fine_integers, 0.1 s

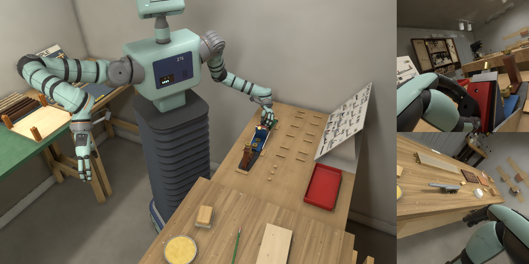R 396 -465 421, 0 0 -100, 87 -50 0, 81, tips 13 -10 103, 18 89 104, 3 90 105. L 215 432 75, 37 -60 -71, -88 3 -48, 28, tips 14 -18 104, 21 -60 106, 5 -58 106. Base. Camera 1144 -491 1081, -68 37 -63, 52 86 -5
39632,-46503,42056,-27170,-15751,-81,8060,1263,-1036,10330,1783,8898,10428,340,8962,10528,21518,43172,7453,17841,-21808,11468,2796,1447,-1805,10443,2064,-5955,10574,543,-5768,10581,0,0,0

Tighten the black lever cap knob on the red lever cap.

39580,-46558,42040,-27164,-15749,-102,8060,1258,-1031,10331,1785,8896,10429,337,8961,10529,21434,43128,7464,17835,-21800,11449,3127,1443,-1556,10443,2060,-6147,10572,543,-5962,10577,2,12,-4
